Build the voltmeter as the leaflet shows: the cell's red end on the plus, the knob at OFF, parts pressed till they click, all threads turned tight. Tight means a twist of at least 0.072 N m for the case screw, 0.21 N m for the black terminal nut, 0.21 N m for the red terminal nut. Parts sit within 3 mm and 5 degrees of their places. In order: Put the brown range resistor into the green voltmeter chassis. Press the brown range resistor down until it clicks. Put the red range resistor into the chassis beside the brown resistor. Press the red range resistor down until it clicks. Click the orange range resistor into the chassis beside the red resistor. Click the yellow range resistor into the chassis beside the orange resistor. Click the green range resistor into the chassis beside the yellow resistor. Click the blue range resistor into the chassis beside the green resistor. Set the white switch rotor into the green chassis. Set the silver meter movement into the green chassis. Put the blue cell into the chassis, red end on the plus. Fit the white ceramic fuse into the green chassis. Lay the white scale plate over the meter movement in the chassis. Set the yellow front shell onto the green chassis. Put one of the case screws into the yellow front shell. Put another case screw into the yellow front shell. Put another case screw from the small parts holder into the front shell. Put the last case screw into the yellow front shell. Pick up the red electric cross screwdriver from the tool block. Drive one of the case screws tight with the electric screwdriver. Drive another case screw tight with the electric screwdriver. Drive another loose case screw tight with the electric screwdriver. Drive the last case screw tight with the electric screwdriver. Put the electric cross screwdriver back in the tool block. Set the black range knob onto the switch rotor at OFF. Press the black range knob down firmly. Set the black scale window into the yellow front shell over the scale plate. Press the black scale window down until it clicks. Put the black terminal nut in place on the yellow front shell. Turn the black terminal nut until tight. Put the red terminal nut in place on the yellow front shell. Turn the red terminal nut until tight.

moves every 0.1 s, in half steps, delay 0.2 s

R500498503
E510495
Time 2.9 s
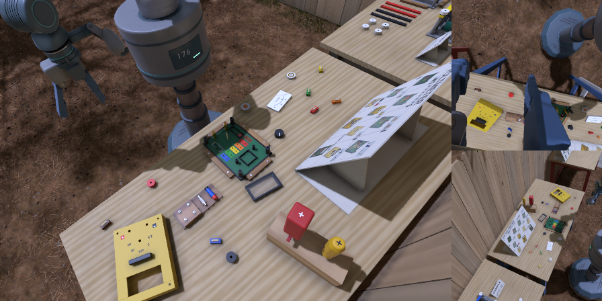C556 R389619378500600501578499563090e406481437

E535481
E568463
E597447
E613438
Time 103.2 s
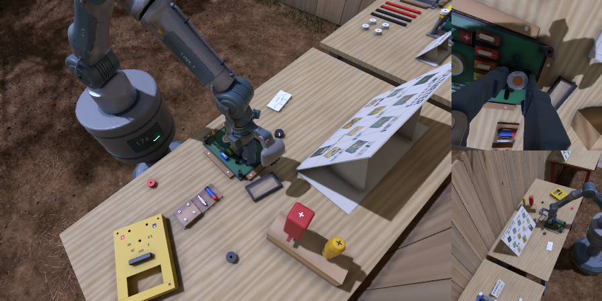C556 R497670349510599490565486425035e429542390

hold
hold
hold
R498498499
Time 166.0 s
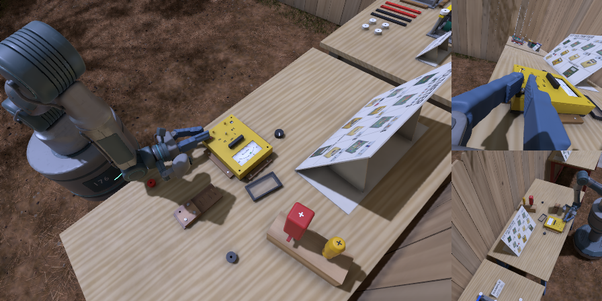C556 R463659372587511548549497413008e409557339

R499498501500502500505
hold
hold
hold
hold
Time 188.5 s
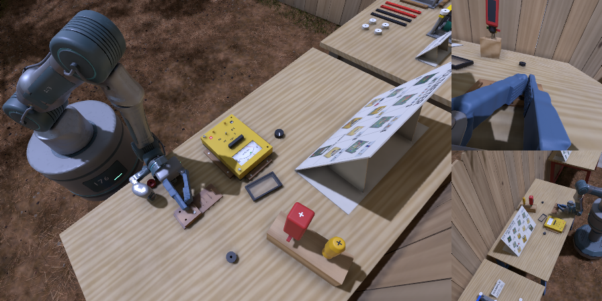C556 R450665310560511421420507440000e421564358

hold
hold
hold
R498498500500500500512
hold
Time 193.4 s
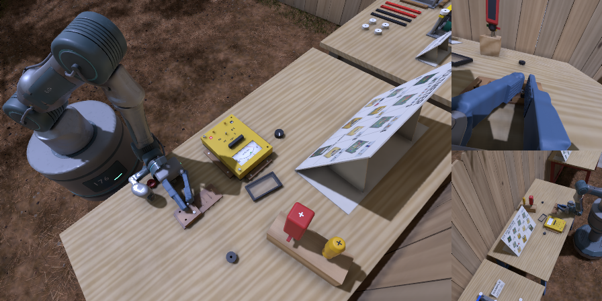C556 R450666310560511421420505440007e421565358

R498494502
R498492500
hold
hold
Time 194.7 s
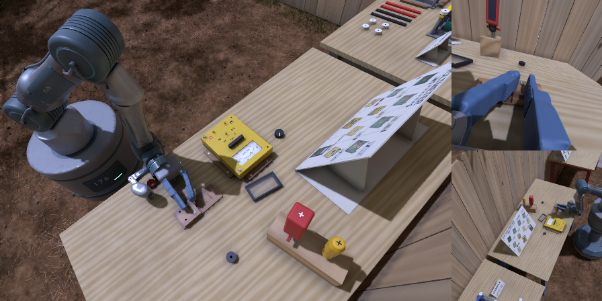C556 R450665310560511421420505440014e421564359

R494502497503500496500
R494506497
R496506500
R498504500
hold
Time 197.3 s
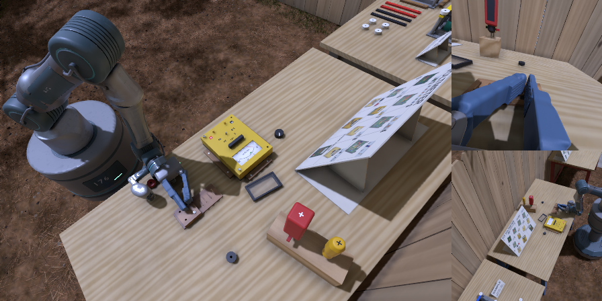C556 R450665309560511421420507440003e421564358

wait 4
R498498500500500500511
hold
hold
hold
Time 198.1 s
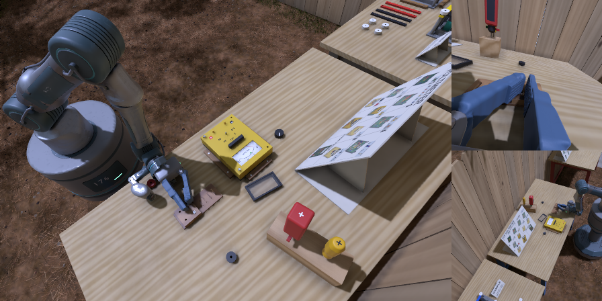C556 R450665309560511421420507440014e421564358

hold
R496494500498502500500
R494490500498504502500
R494490500498504502500
hold
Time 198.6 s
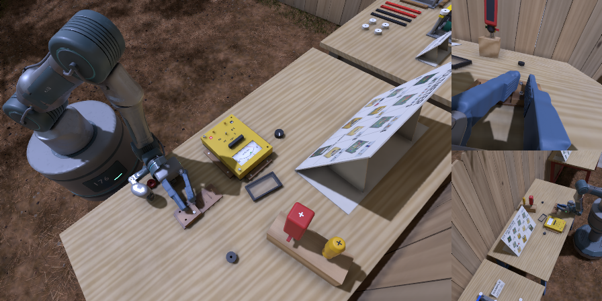C556 R449665309559511420419506441014e421563359

R498496500
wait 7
R498498500
R498498498
R498502498502500500500
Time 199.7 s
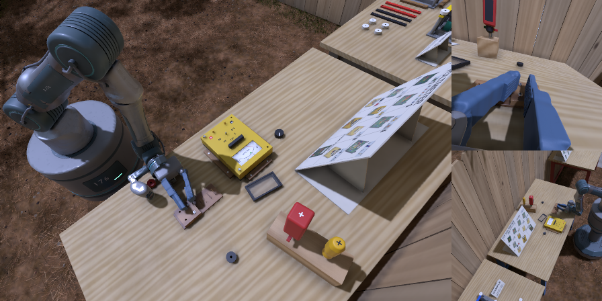C556 R449664309558511419419505442014e421563359

R498506500
R498508502
R498510502
hold
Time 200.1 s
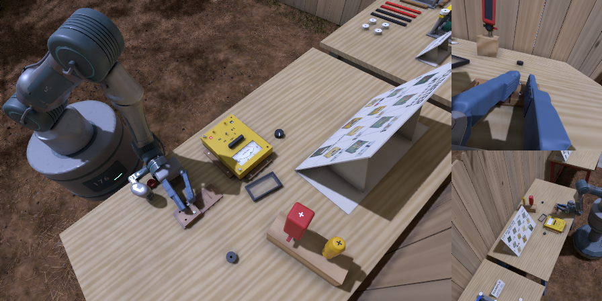C556 R449666309558511419419506442014e421564359

hold
hold
hold
hold
R498504500500500500492
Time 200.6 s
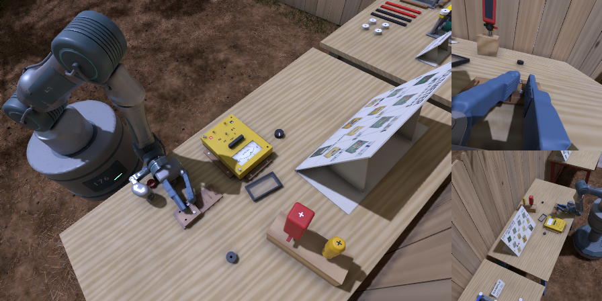C556 R449666309558511419419506442014e422565359

hold
hold
hold
hold
hold
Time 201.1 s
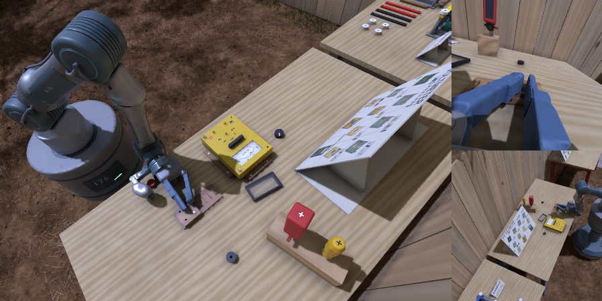C556 R450666309558511420419506442007e422565359

R494504499500502500497
hold
hold
R496502500
R498500500500500500500
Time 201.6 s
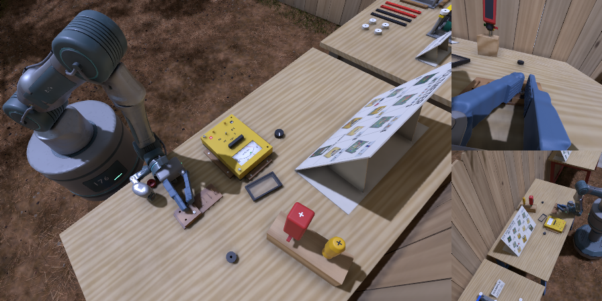C556 R450666309558511419419506442007e422565359

R498498500
hold
hold
hold
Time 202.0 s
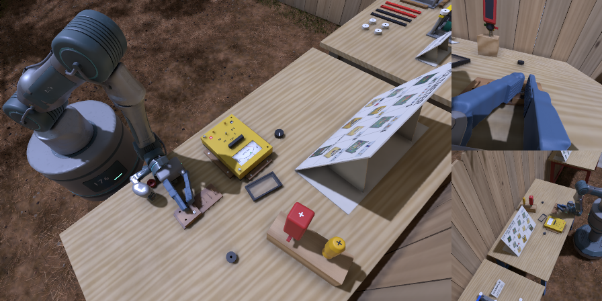C556 R450666309558511419419506442007e422565359

hold
R498496500
R498494500
R496494500
R494498500500500500506
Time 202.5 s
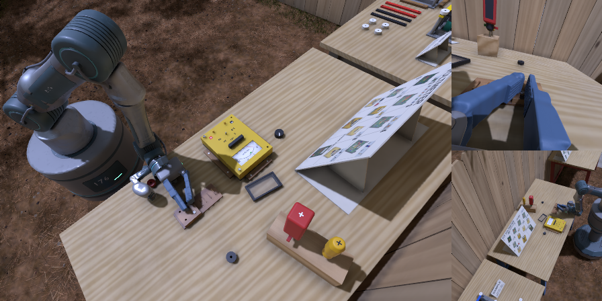C556 R450665309558510419419506442001e421564359

R496496500500500500500
hold
hold
hold
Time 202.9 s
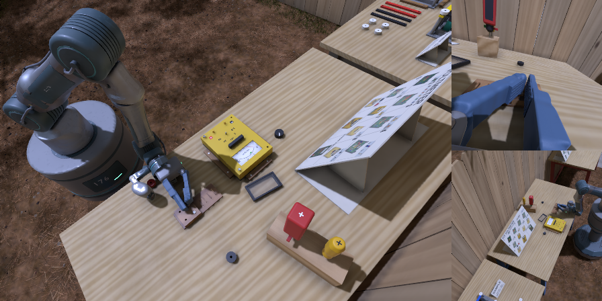C556 R450665309558511419419506442003e421564359

R498498500500500500511
hold
hold
hold
R496498502
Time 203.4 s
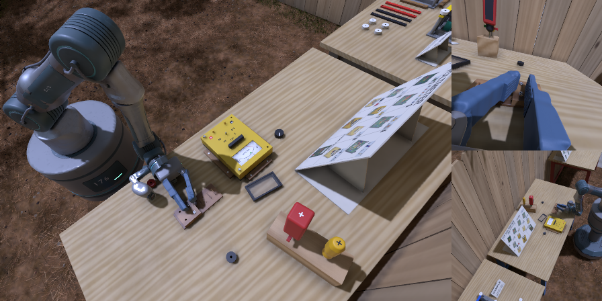C556 R450665309558511419419506442014e421564359

R494500501
R494502501500500498500
R494504499
R496506500
hold
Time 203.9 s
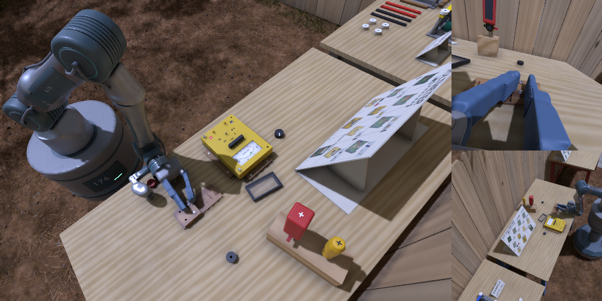C556 R449666309558511419419506442014e422565359

R498504500500500500492
hold
hold
hold
hold
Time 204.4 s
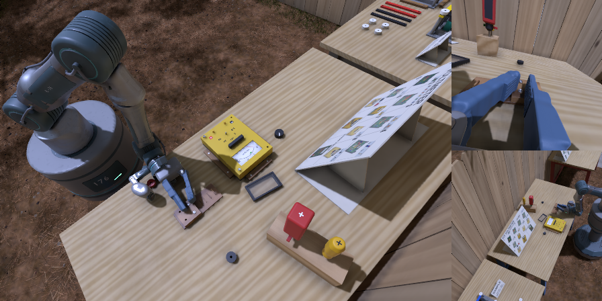C556 R449666309558511420419506442007e422565359

hold
R494504500500500500497
hold
hold
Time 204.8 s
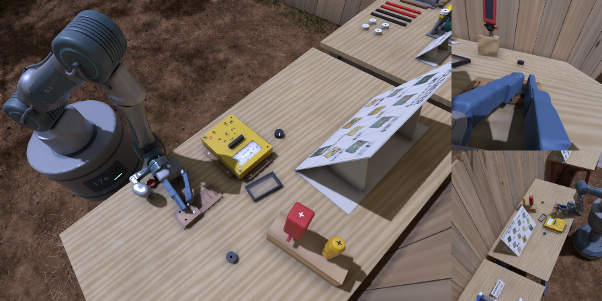C556 R449666309558511420419506442007e422565359

R496500500
R498500500
R498498500
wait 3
R498496500
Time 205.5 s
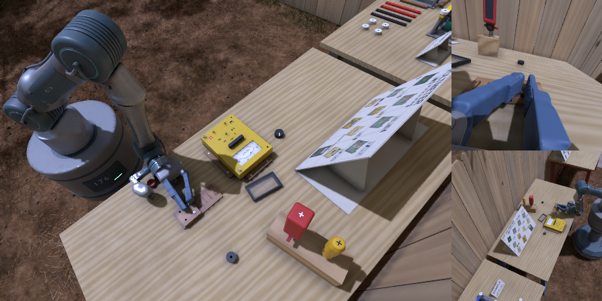C556 R450666309558511420419506442007e422565359

hold
R498494500
R498492500
hold
R498494502
hold
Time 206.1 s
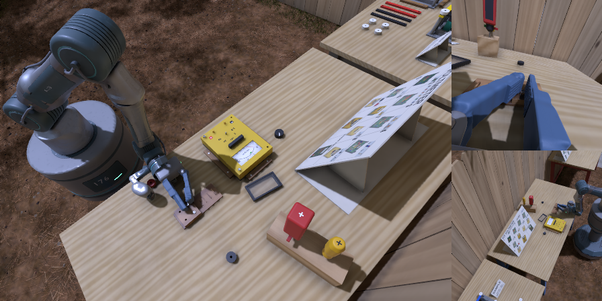C556 R450665309558511420419506442007e421564359

hold
hold
R498494500
R496492500
R496490500
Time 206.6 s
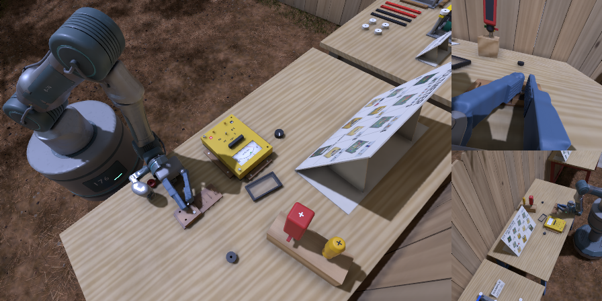C556 R450664309558511420419506442007e421563360

R498490500
hold
R498496502
R496496502
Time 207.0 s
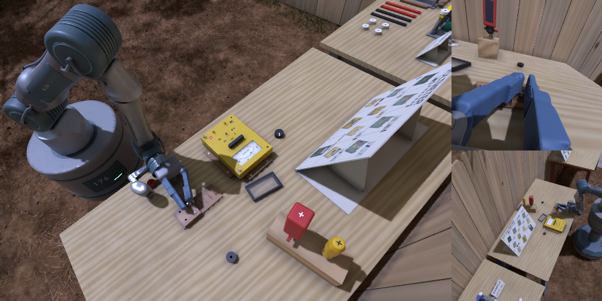C556 R450663309558511420419506442007e420562360

R494496503
R494498505
R494500505
R496500504
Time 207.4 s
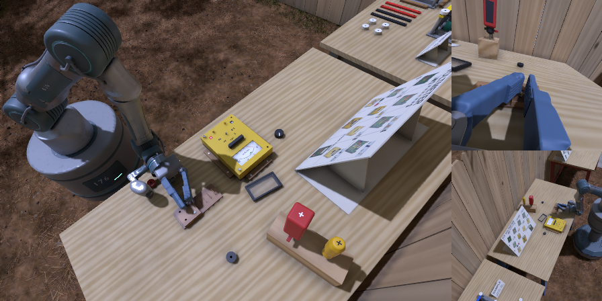C556 R449663310558511420419506442007e420562360

R496502502
R498502502
R498502502
hold
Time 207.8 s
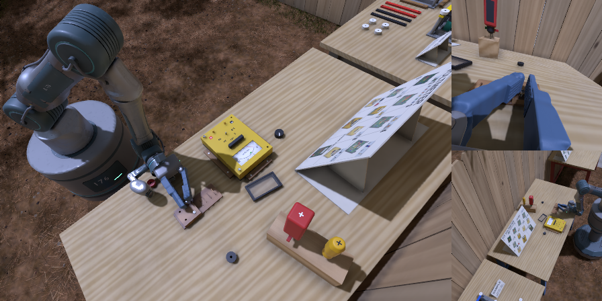C556 R449664311558511419419506442007e421563361

R498502500502500500504
hold
R498500500500500500497
R498496502500500500496
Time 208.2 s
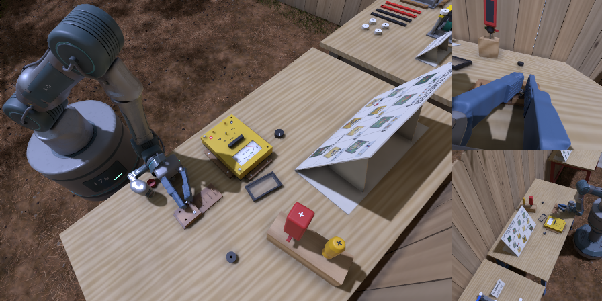C556 R449664310558511420419507442011e421563361

hold
hold
R498498500
hold
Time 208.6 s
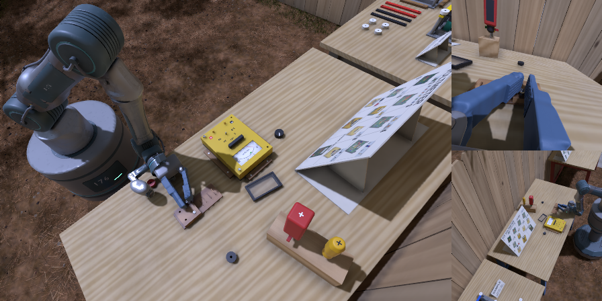C556 R449664311558511420419506442008e421563361

R498498500500500500497
hold
hold
hold
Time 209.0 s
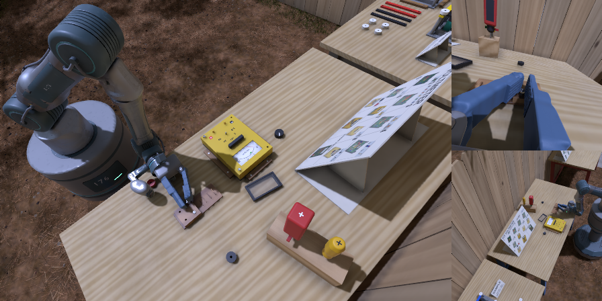C556 R449664311558512420419506442007e421563361

hold
R498472500
R499446506
R512434537498500500500
R531440573
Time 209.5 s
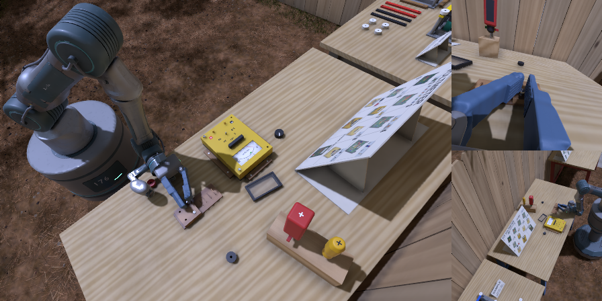C556 R449661311558512420419506442007e417557362

R546462599498498502500
R551484611498496504500
R555496615497496504500
R553498616497498503500
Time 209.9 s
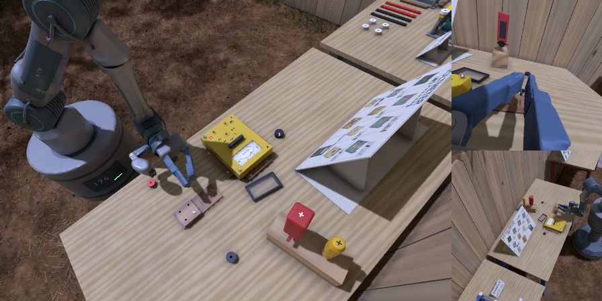C556 R457651327559511420419504441007e412549382

R553498616497498503500
R554496616498496504500
R555496617498496504500
R553496616498496503500
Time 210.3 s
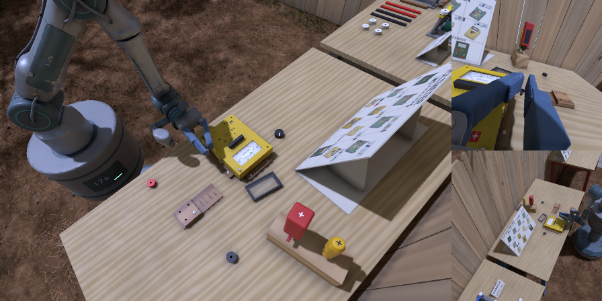C556 R470651356560511421420500440007e411551401

R552500613498496503500
R548504604499496501500
R533520573499496501500
R517530538
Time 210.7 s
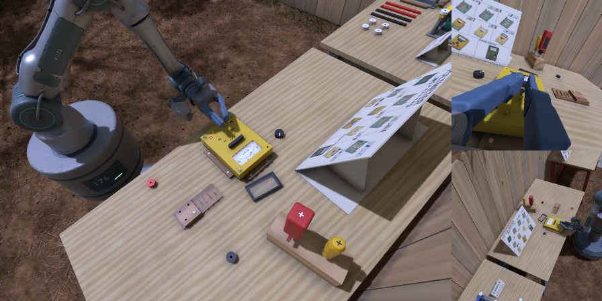C556 R481651378561511421421497439007e410557416

R505520514
R500504503
hold
hold
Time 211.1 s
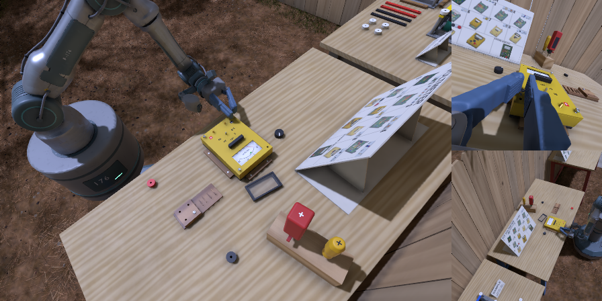C556 R485656386562511422422497438007e412562419

hold
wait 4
R496500501
R494504499
R494504499
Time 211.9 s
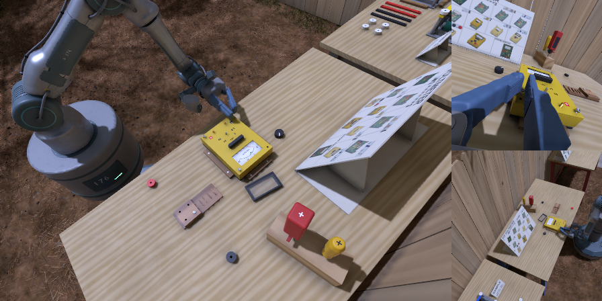C556 R484656386562511422422497437007e412562419

R497502500
R498502501
R498504501
R497504500
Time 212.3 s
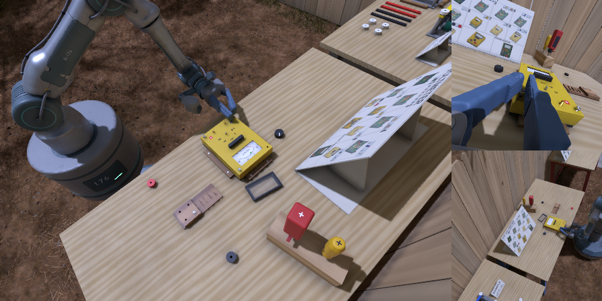C556 R484658386562511422422497437007e412563420

R497506500
hold
hold
hold
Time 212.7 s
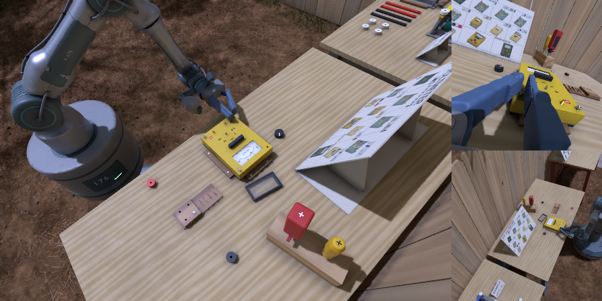C556 R484658386562510422422497437007e413563420

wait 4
R497498500
R497494500
R499492498
R500492497
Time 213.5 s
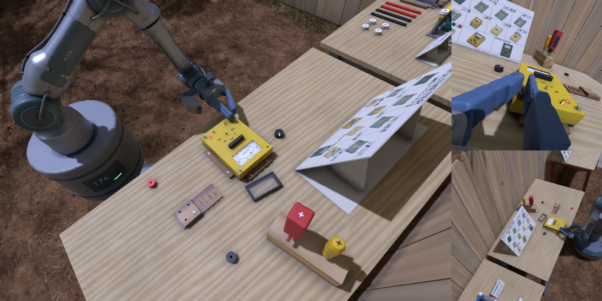C556 R484658386562511422422497437007e412563420

R499496498
R497500500
R497502500
R497504500
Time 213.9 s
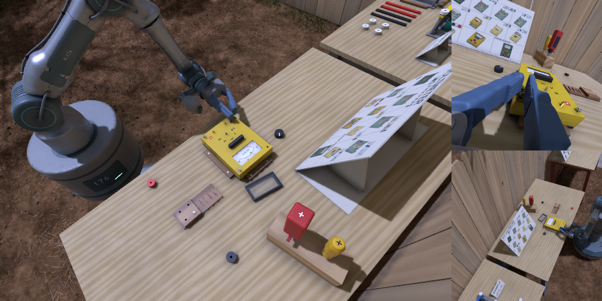C556 R485657386562511422422497437007e412562419

R497504500
hold
R497506500
hold
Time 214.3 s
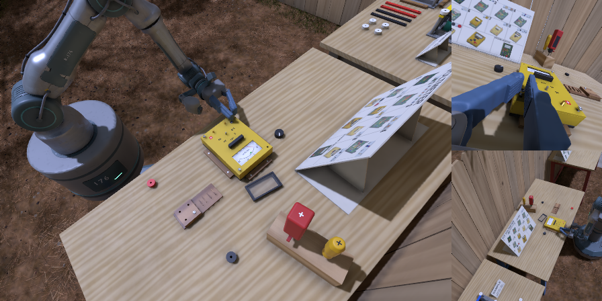C556 R485658386562510422422497437007e413563419

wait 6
R497500500
R497494500
R499492498
R500492497
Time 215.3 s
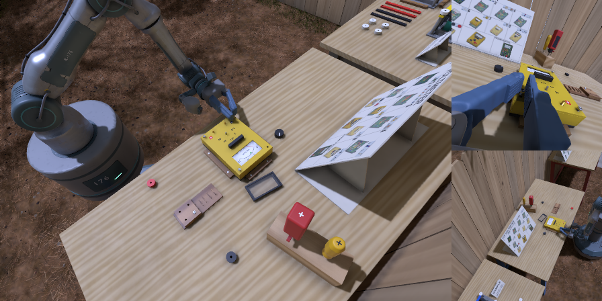C556 R485657386562511422422497437007e413563419

R499498498
R497500500
R497502500
R497502500
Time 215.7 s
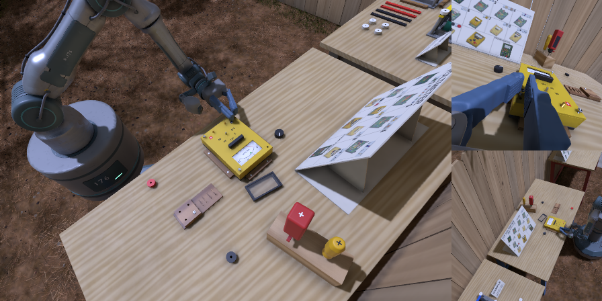C556 R485658385562511422422497437007e413562419

R498504501
R498506501
hold
hold
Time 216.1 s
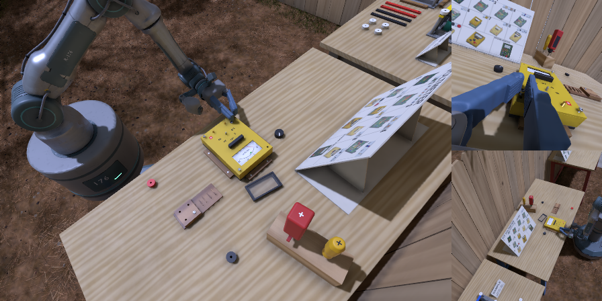C556 R485658385562510422422497438007e413563419

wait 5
R497500500
R496494501
R494492505
R492492509
